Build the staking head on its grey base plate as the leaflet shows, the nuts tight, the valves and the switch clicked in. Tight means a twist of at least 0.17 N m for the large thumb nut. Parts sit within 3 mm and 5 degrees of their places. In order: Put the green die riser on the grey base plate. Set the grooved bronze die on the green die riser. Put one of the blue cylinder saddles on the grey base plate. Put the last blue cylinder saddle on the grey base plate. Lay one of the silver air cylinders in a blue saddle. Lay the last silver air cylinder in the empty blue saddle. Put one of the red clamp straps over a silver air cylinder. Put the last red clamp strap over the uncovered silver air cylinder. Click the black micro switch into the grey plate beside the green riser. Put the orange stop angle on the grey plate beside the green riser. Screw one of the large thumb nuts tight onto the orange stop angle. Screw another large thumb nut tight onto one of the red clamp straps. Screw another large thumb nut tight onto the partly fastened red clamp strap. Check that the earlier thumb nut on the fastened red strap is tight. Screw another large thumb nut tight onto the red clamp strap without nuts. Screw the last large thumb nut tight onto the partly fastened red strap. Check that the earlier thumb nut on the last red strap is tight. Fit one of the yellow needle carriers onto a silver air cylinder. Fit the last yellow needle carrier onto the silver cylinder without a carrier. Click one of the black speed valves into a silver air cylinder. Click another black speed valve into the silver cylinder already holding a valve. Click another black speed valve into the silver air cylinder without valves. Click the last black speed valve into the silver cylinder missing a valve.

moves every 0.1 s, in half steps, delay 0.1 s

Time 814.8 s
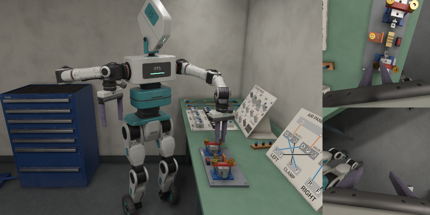C517 R438603515500600500443500418100e370547546 L579634519500600499405500468030e582559594

hold
hold
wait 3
L499482499
L497464500500496500500
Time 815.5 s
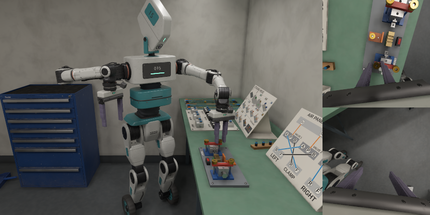C517 R438603515500600500443500418100e370547546 L579634519500600499405500468033e582559594

L489454500500474500500
L479454501501448499500
L470468500501430499500
L466484499501418501500
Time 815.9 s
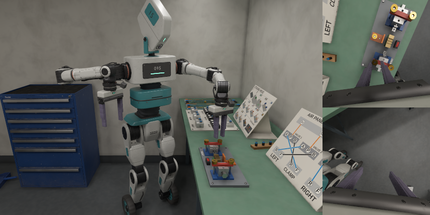C517 R438603515500600500443500418100e370547546 L576625519501600500414500450033e583555594

L465496500500414503500e493510493
L465500500500412500500
L466506502500412500500
L465506500500414500500
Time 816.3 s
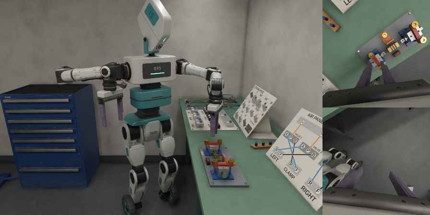C517 R438603515500600500443500418100e370547546 L569623519500600500461500408033e582556593

L467512500501416501500
L469520499501424501500
L480532499500450500500
L490538501500478500500
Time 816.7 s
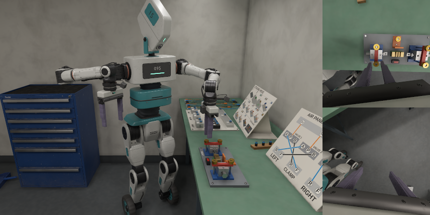C517 R438603515500600500443500418100e370547546 L562626519500600501522501402033e579558592

L496536501
L500528500500498500481
L501514499
hold
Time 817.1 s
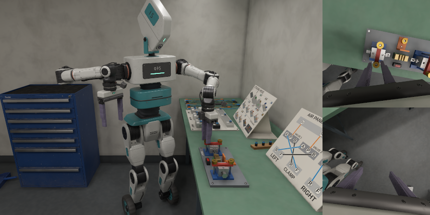C517 R438603515500600500443500418100e370547546 L560633519500600501532501405033e578561591

hold
hold
hold
L500500500500504500500
L500500500500518500500
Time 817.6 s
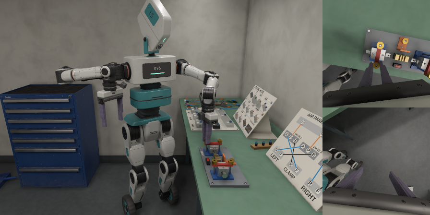C517 R438603515500600500443500418100e370547546 L560634519500600501532501405023e578562591

L500500500500534500500
L500500500500538500500
L501500499499532501500
L501500499499518501500
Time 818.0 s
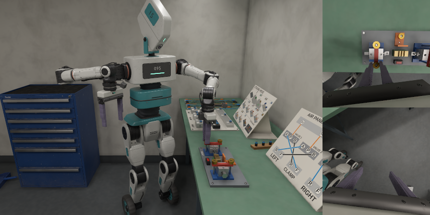C517 R438603515500600500443500418100e370547546 L560634519500600501512501401024e578561591

hold
hold
L500500500500522500500
L500500500500544500500
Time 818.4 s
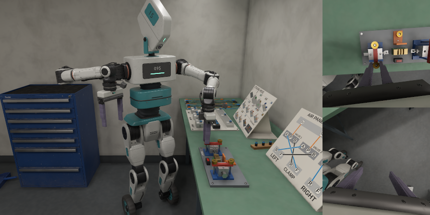C517 R438603515500600500443500418100e370547546 L560634519499600500505500400024e579561592

L500500500500552500500
L499500499500548500500
L499500499500532500500
hold
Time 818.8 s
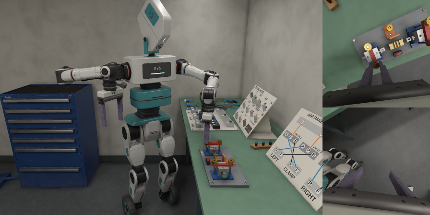C517 R438603515500600500443500418100e370547546 L560634519500600501471500404024e579561592

hold
L499500499500502500510
L499500499500502500509
hold
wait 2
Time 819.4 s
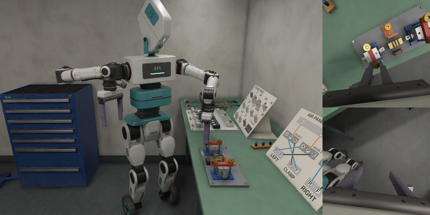C517 R438603515500600500443500418100e370547546 L560634519500600501469500405027e579561592

L500500500
hold
hold
L500480500
L503460506500496500500
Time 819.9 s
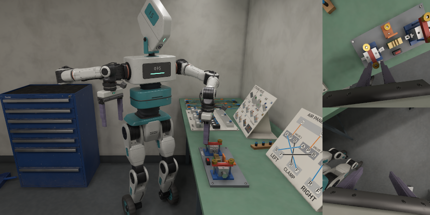C517 R438603515500600500443500418100e370547546 L560633519500600501468501405033e578561591

L516450534501482499500
L533456568504466496500
L546474593506452495500
L550496609506444495500
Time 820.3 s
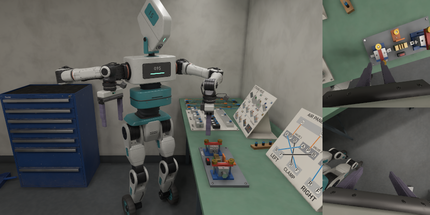C517 R438603515500600500443500418100e370547546 L565623529502600502486502401033e586557597

L551506613506440495500
L553508615507440493500
L553508615506440492500
L553510615505440490500
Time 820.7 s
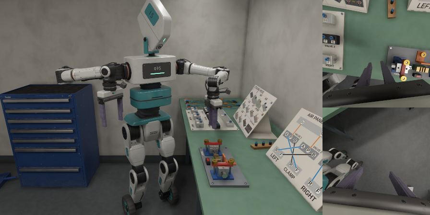C517 R438603515500600500443500418100e370547546 L576624553505600506530505405033e601557615

L553510615505440490500
L553508615505440490500
L553508615505440490500
L551508613505440487500
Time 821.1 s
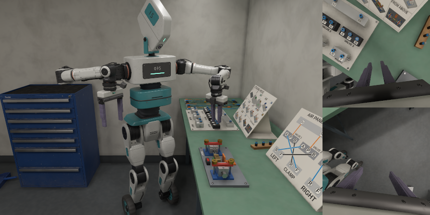C517 R438603515500600500443500418100e370547546 L588626578509599511569502428033e610557637

L553508612503442486500
L553508612502442487500
L553508612500442486500
L552506611500444486500
